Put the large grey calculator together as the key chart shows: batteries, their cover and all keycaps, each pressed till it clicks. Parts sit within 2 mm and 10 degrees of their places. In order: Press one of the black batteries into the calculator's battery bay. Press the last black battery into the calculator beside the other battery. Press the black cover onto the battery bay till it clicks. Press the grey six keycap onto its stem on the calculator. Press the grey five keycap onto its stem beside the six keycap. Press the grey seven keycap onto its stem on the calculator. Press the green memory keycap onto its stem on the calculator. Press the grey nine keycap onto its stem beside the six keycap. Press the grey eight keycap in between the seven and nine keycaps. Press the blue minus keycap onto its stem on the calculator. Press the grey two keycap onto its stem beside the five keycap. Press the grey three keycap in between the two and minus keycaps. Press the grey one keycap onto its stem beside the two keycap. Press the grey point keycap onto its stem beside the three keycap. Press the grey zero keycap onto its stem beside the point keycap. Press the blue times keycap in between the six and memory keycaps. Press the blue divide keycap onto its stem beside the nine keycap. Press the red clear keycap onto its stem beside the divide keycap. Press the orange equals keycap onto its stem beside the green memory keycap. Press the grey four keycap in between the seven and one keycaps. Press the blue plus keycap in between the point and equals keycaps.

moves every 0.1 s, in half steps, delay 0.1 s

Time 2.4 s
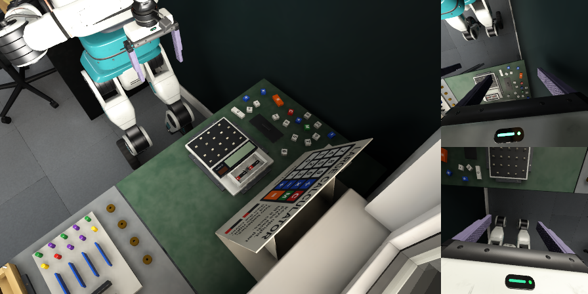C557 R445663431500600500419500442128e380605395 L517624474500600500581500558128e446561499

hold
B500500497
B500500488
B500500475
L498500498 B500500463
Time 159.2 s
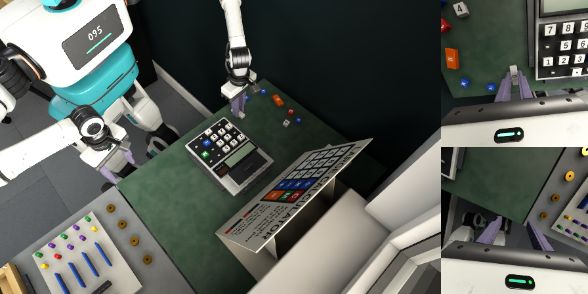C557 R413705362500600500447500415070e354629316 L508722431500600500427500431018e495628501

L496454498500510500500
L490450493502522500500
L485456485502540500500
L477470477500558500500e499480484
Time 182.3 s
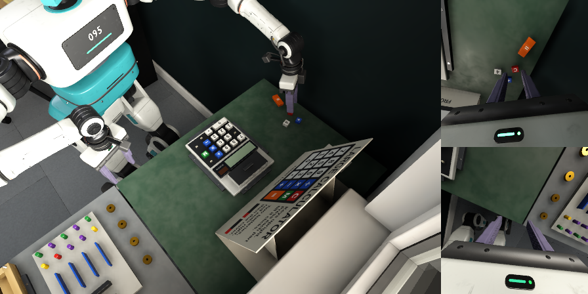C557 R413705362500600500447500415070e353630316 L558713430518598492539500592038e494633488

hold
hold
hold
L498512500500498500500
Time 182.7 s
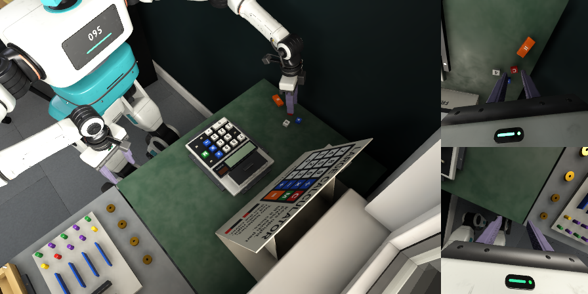C557 R413705362500600500447500415070e353630316 L558715430518598492539500592038e494634488

L498526502
L498532500500498500500
L500528500
L500518500
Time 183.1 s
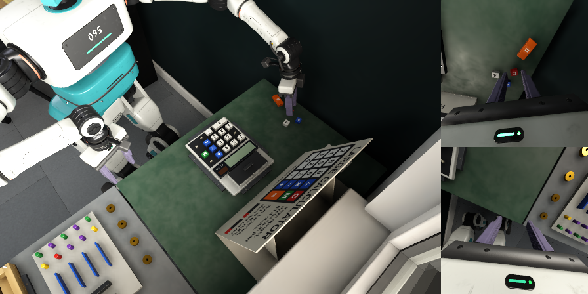C557 R413705362500600500447500415070e354630316 L558719430518598493537500593038e494636487

L500508500
hold
hold
L498502500500500500462
hold
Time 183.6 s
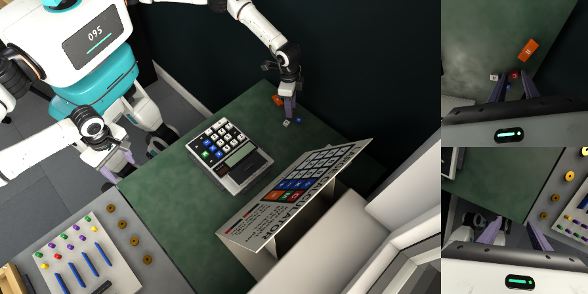C557 R413705362500600500447500415070e354630316 L558722430518598493537500593038e494637487

L500500500
hold
hold
hold
L500484500
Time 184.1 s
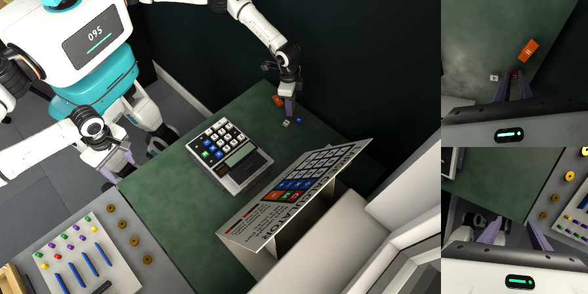C557 R413705362500600500447500415070e353630316 L558722430518598493537500593021e494637487

L498468498
L486454491500502500500
L471448480500506500500
L444458459500510500500
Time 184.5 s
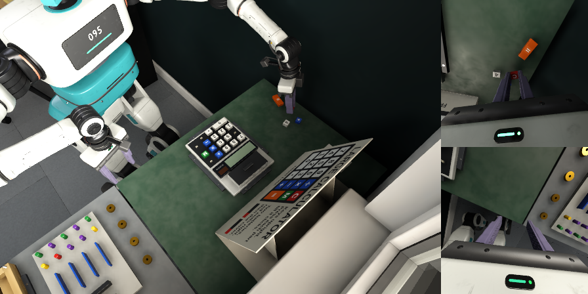C557 R413705362500600500447500415070e353630316 L556716429519598493538500593021e495634489

L419472442500514502500
L404486431500518502500
L396496424500520502500e497482478
L392502422500520502500
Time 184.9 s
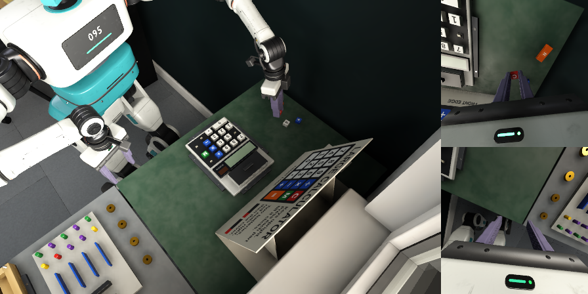C557 R413705362500600500447500415070e354630316 L540709417518598491547500588021e495629490

L390500420500520502500
L390500420500520500500
L392500422500520500500
L392500422500520502500
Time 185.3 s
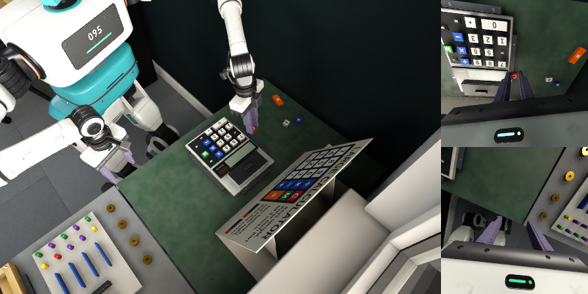C557 R413705362500600500447500415070e354629316 L513709398516598488562499579021e492626477

L394500424500520502500
L400502429500518500500
L411504435498516500500
L436508453498512502500
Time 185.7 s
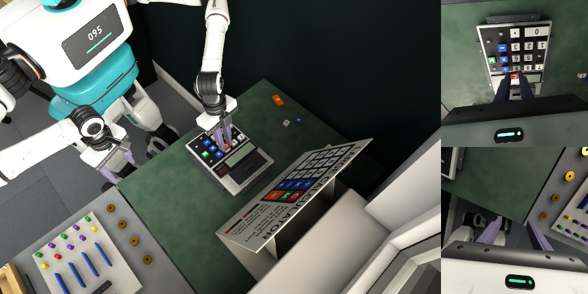C557 R413705362500600500447500415070e354629316 L492709384514598487571499570021e489626466

L461510472500508502500
L481510487
L494508496498502500500
hold
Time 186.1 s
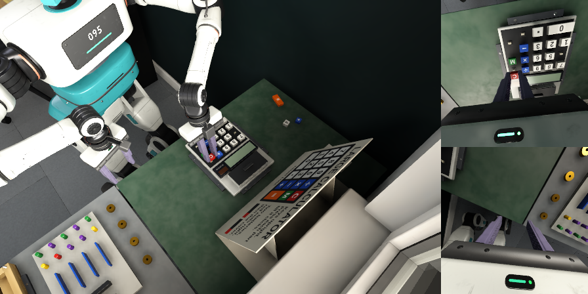C557 R413705362500600500447500415070e354629316 L482711376513598486575500566021e485628459

L502500502500500500500
L500500500
hold
hold
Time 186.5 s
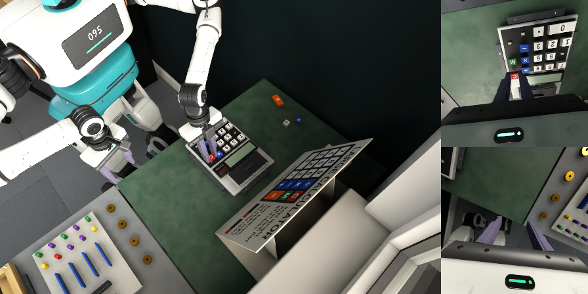C557 R413705362500600500447500415070e354629316 L482711376513598485576500565021e485628459

hold
L500510502
L498520502e498502496
L498522502
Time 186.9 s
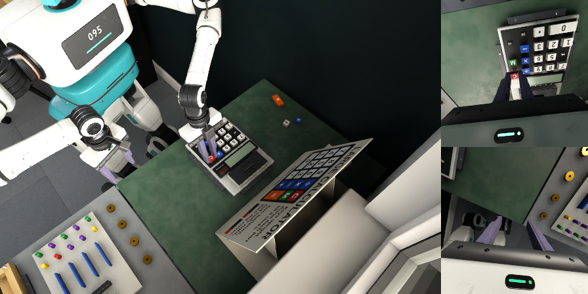C557 R413705362500600500447500415070e354629316 L482713377513598485576500565021e485629459

L500516500
L500516500
L500516498
L500518498
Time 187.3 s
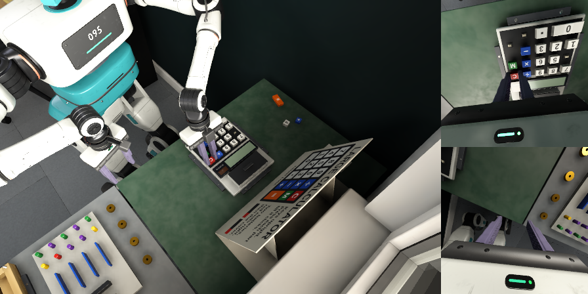C557 R413705362500600500447500415070e354629316 L482716377513598485576500565021e485630458

L502524498
L500516498
L500506498
hold
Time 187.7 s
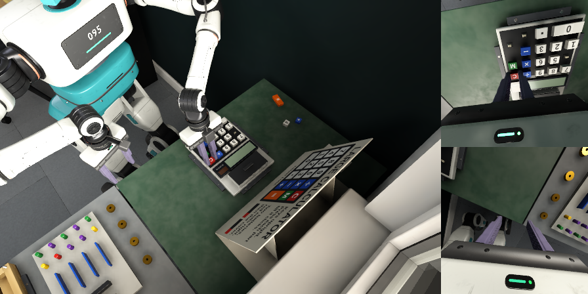C557 R413705362500600500447500415070e354629316 L482717377513598485576500565021e485630458

L498504498
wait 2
L500504498500500500510
L500504498500500500505
hold
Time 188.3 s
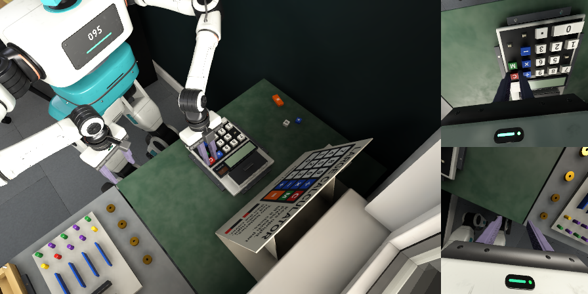C557 R413705362500600500447500415070e354629316 L482717377513598485576500565021e485630458

hold
hold
hold
L500494500
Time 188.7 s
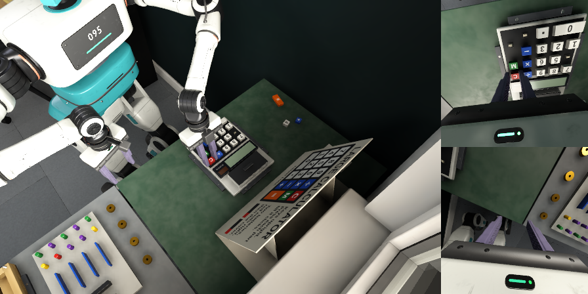C557 R413705362500600500447500415070e353629316 L482717376513598485576500565026e485630458

L500480500
L502468502
L504462504500498500500
L515468517502492502540
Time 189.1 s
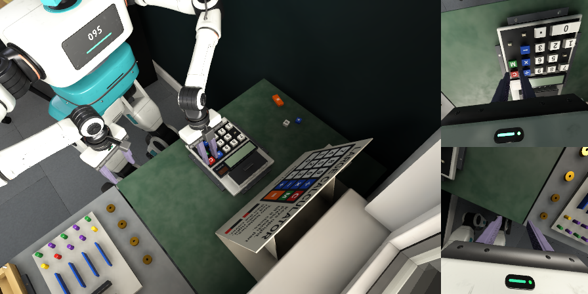C557 R413705362500600500447500415070e354629316 L482712377513598485575500566026e486627459

L532484536502482502540
L555494557504468504540
L574500578504458506537
L583500589504454506500
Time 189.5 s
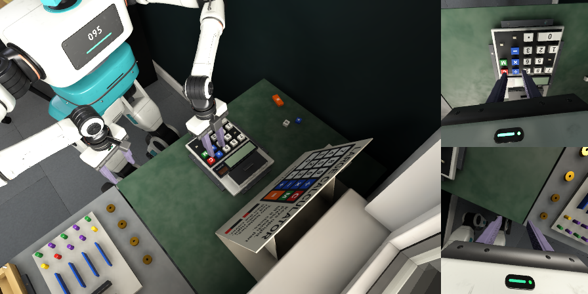C557 R413705362500600500447500415070e353629316 L492709386513599489562500578062e490625469

L585500593506452506500
L585500591504452508500
L587502591504452508500
L587502593504452506500
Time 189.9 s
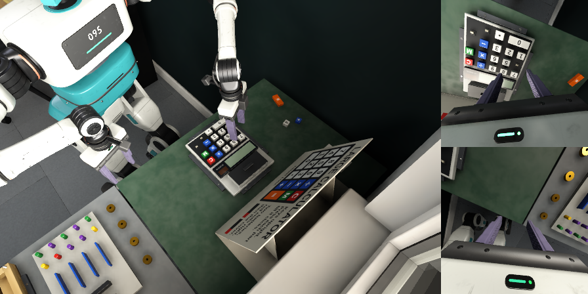C557 R413705362500600500447500415070e353629316 L508709404511599495534501594067e493626480

L585500593502452506500e505496552
L587500593502452508500
L587500591500450508500
L584504587500452506500
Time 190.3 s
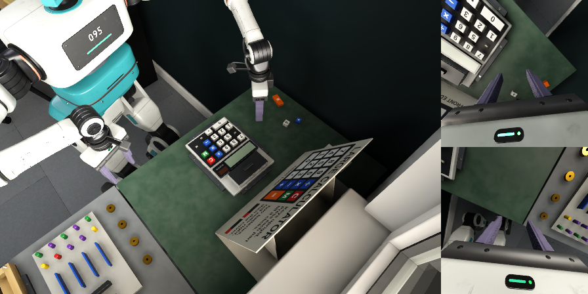C557 R413705362500600500447500415070e353630316 L528709425506600500497500600067e495626492

L578512582500458506500
L563518565500466504500
L542522544500476502500
L521520523500488500500
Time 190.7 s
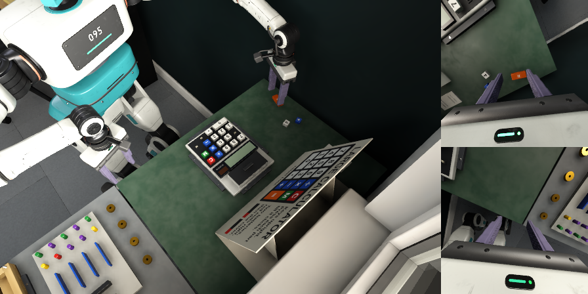C557 R413705362500600500447500415070e353630316 L545711442500600500465500594067e495630497

L510514507
L502508500
L500504498500500500500
hold
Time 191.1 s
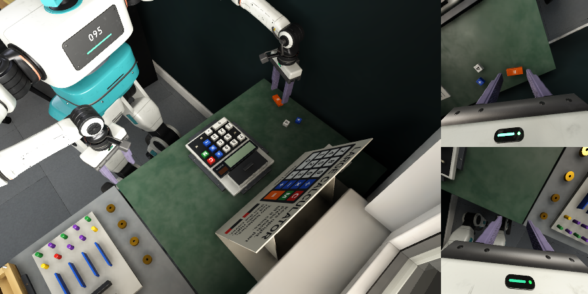C557 R413705362500600500447500415070e353630316 L547714445500600500460500592067e495632497

hold
hold
hold
L500514500
L500528500
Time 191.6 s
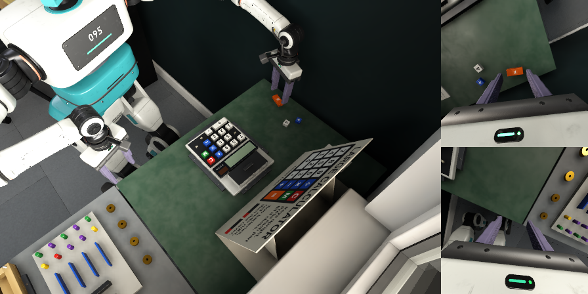C557 R413705362500600500447500415070e353630316 L548716445500600500460500592067e495633496

L500532502500498500500
L500528500
L500518500
L500510500
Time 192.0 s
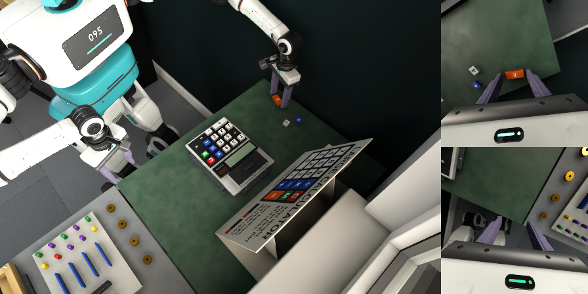C557 R413705362500600500447500415070e353630316 L547721445500600500459500591067e495635496

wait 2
L500500500500500500460
L500500500500500500460
L500500500500500500460
hold
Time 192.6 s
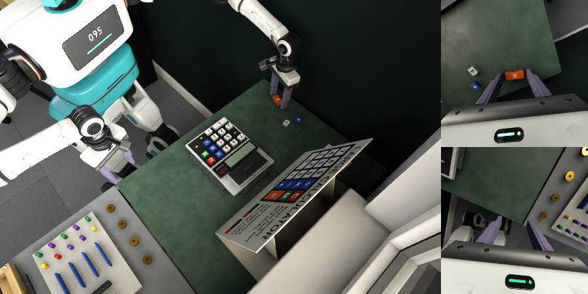C557 R413705362500600500447500415070e353630316 L547722445500600500459500591067e495636495

L500500500500500500460
L500500500500500500490
L500500500500500500490
L500500500500500500490
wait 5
L500484500
L498468500
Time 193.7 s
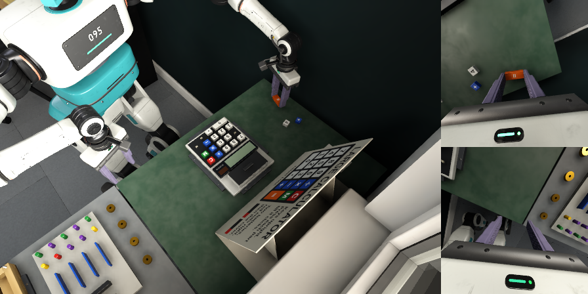C557 R413705362500600500447500415070e353630316 L547722445500600500459500591050e495636495

L488454493
L473448481500498500500
L448456465500494500500
L427470450500492500500e500470504
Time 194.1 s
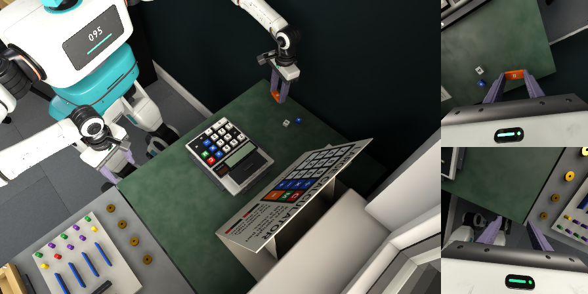C557 R413705362500600500447500415070e353630316 L545713443500600500459501591050e495631498

L413486439500490502500e501478490
L405496433500490502500e499484484
L403500433500490502500
L403498435500490502500
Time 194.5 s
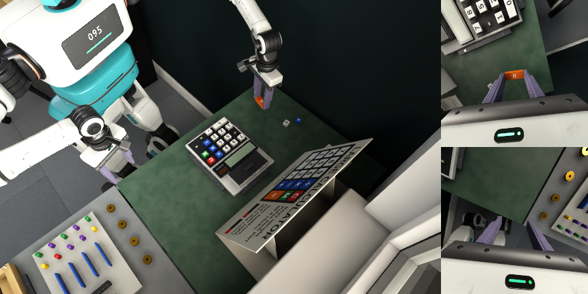C557 R413705362500600500447500415070e354629316 L526709430501600500452500588050e495626497

L403500433500490502500
L403502433500490502500
L403500433500490502500
L403500433500490500500
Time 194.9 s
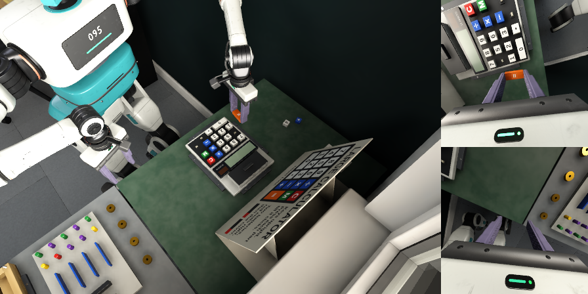C557 R413705362500600500447500415070e354629316 L505709416500600500445500584050e494624488

L403500433498488500500e487492437
L403500433498488502500e482490429
L409502439500490502500e480498433
L421504446500492500500e477504435
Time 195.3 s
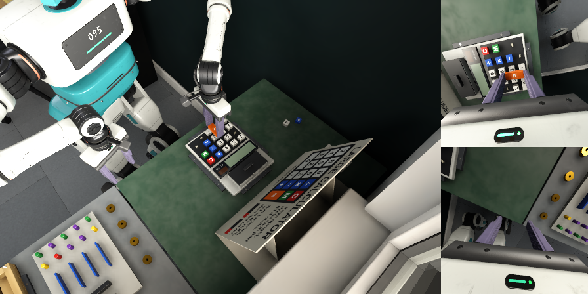C557 R413705362500600500447500415070e354629316 L483709401500600500438500579050e491623473

L442508459
L465512474498496500500
L485512489
L496506498
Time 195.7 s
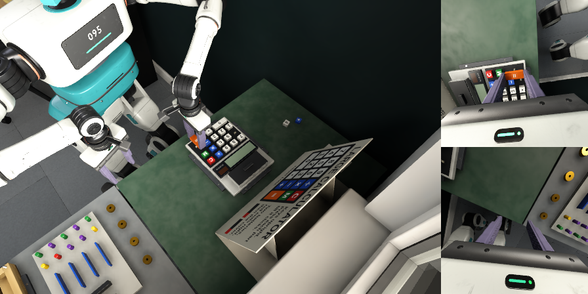C557 R413705362500600500447500415070e354629316 L470711392501600500435500576050e487624462

L500502500
hold
hold
L502512500
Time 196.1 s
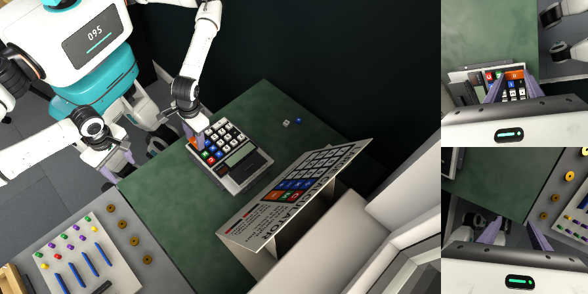C557 R413705362500600500447500415070e354629316 L469711392500600500435500576050e487624462

L502522502
L500522502
L500518500
L500516500
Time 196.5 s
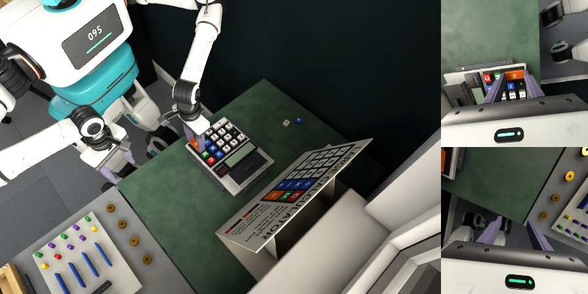C557 R413705362500600500447500415070e354629316 L469715392500600500435500576050e487626462

L500516500
L500524500
L500524500
L500516500
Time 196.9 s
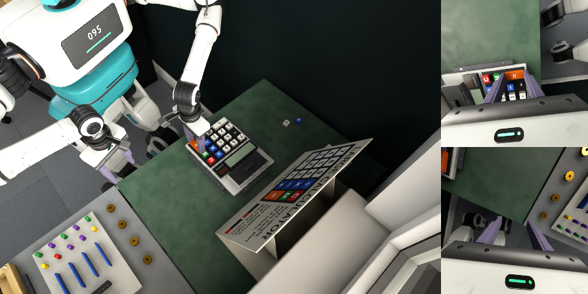C557 R413704362501600500447500415070e354629316 L469717392500600500434500576050e487628462

L500508500
L500506500500502500500
hold
hold
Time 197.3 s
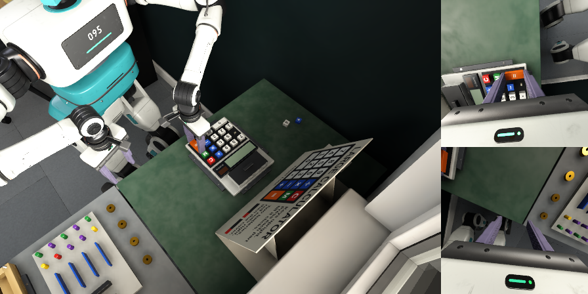C557 R413705362500600500447500415070e354629316 L469717392500600500435500576050e487628462

hold
L500506500500500500510
L500506500500500500505
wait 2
L500504502
L500492500
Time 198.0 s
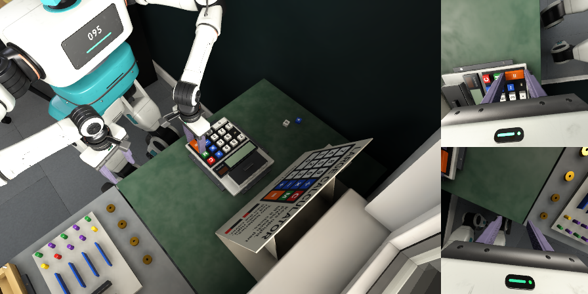C557 R413705362500600500447500415070e354629316 L469717392500600499435501576054e487628462

L500478500
L504464500500498500500
L512458503500494500483
L537472512498478502500
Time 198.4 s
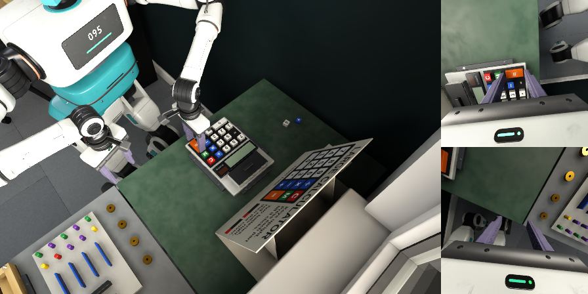C557 R413705362500600500447500415070e354629316 L470713392500600500434500575055e487625463

L567490522496460504500
L596498531496442506500
L616500536494430506500
L626500539492426504500e517502561
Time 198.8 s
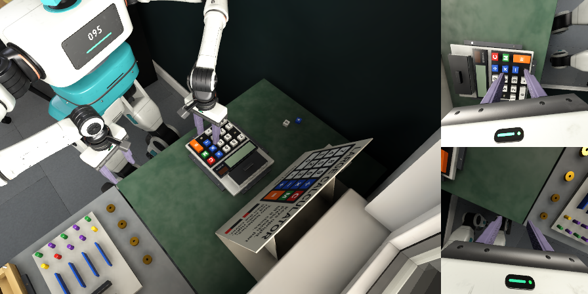C557 R413705362500600500447500415070e353629316 L483709396498600497415500553055e491624471

L630500539492424500500e511500551
L630500539492422498500e508502540
L630502539490422497500
L630500539490424497500
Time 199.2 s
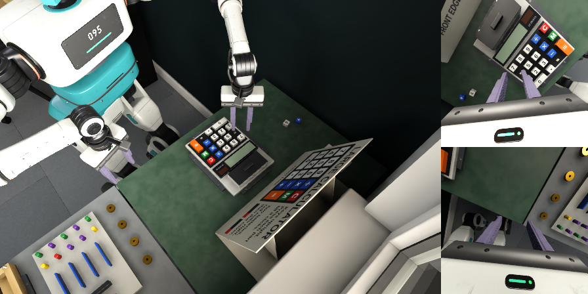C557 R413705362500600500447500415070e353629316 L512709405500599490400500497038e493625483

L628502541492424496500
L620508536494428494500
L608514532494436494500
L579520522496454494500
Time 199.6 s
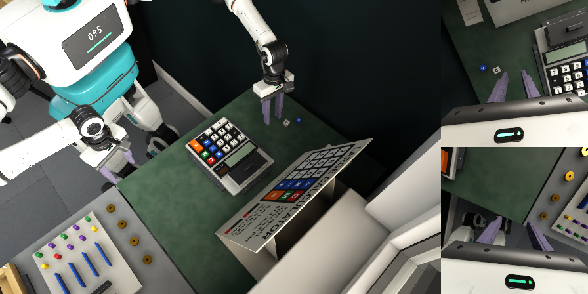C557 R413705362500600500447500415070e353629316 L540709413509599486418499443038e494628485

L547522513498472496500
L522520505
L506512498500498498500
L500506498
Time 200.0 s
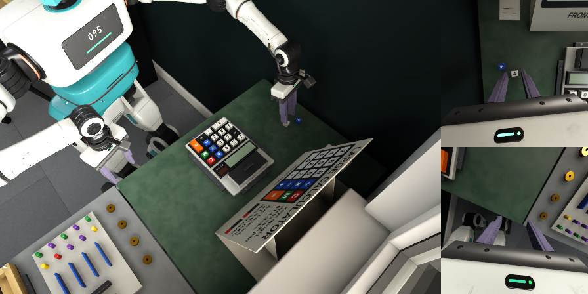C557 R413705362500600500447500415070e354629316 L552714417514598487435499424038e493633481

hold
hold
hold
L500514500500502500500
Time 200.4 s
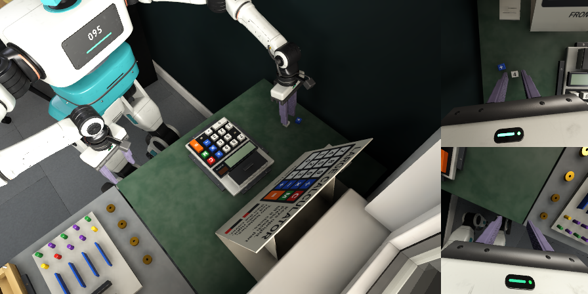C557 R413705362500600500447500415070e354629316 L552715417515598487435500424038e493633480

L500528502
L498532500500502500500
L500526500
L500516500
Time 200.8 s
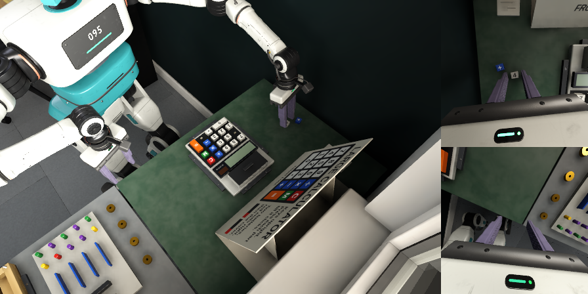C557 R413705362500600500447500415070e354629316 L552720417515598487434500425038e493635480

L500508500
hold
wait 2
L500500498500500500462
hold
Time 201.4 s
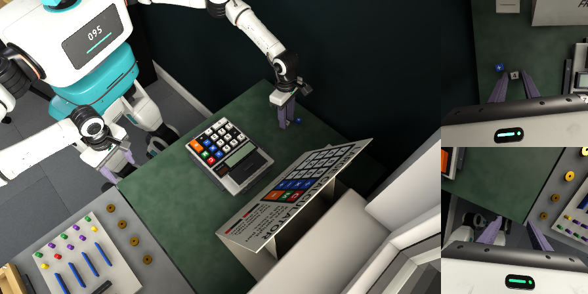C557 R413705362500600500447500415070e354629316 L552722417515598487434500425038e493637479

L500500500
hold
hold
hold
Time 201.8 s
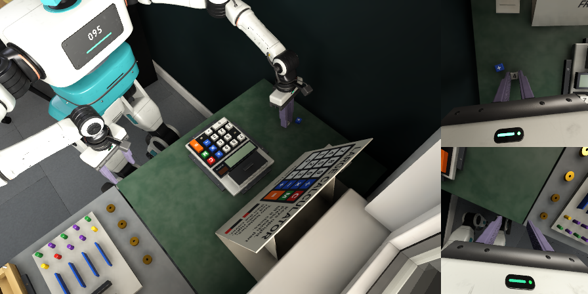C557 R413705362500600500447500415070e354629316 L552722417515598487434500425021e493637479

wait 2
L500484500
L496468500
L482454495500502500500
L464450492500504500500
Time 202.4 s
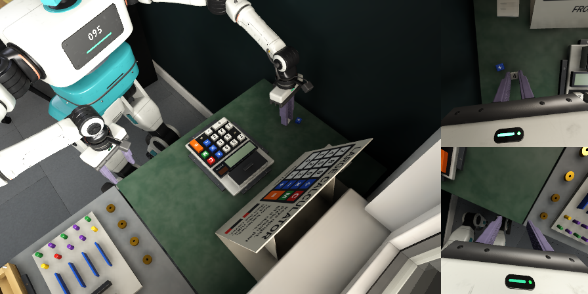C557 R413705362500600500447500415070e354629316 L551717417515598487433500425021e493635480

L431456484500506500500
L399472475500508502500e502458532
L379486470500510502500
L369496469500510502500
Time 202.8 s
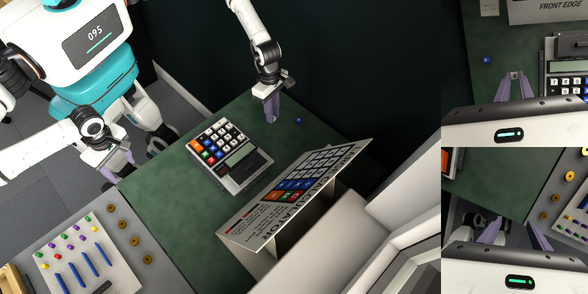C557 R413705362500600500447500415070e354629316 L534709412515598486430500429021e494626488

L373504471502508502500
L387506472500508502500
L417508478500508502500
L451510487
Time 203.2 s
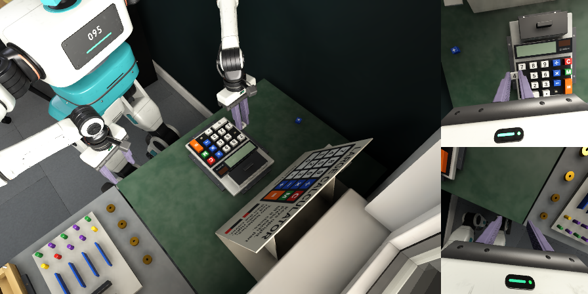C557 R413705362500600500447500415070e354629316 L508709406514598485425500434021e494621489

L478510495
L492508498
hold
hold
